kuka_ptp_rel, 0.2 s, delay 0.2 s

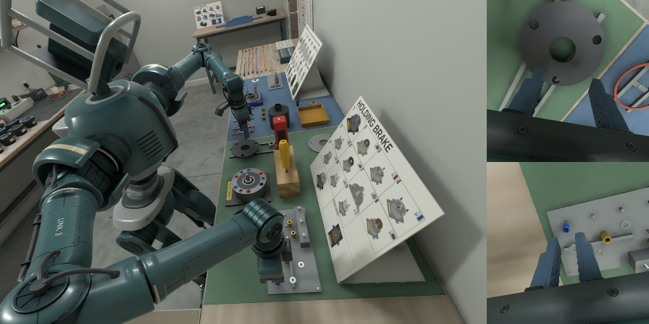R joints 102 56 -117 104 -87 72 -140, 449 -281 73, 0 1 -100, -11 99 1, 19. L joints 101 80 -113 138 -98 81 -95, 296 290 88, 0 0 -100, -44 90 0, 53. Torso joints 419. Base. Camera 526 -527 637, -24 73 -64, 97 14 -20

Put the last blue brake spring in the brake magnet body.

R: PTP_REL {A1 -0.31, A2 -0.04, A3 -0.08, A4 -0.19, A5 -0.18, A6 -0.28, A7 -0.10}
